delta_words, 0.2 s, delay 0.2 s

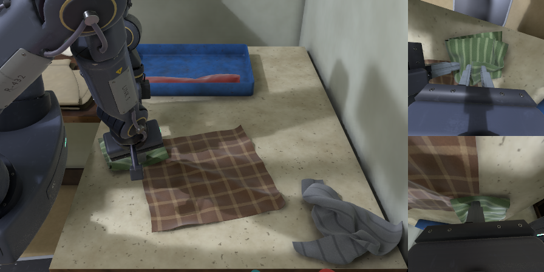R -142 591 734, 0 85 52, -95 16 -25, 0. L -165 560 797, 0 99 -15, -19 15 97, 22. Base. Camera 611, 0 59 81, 100 0 0

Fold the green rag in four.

R right 0 open 3 L down 1 close 5
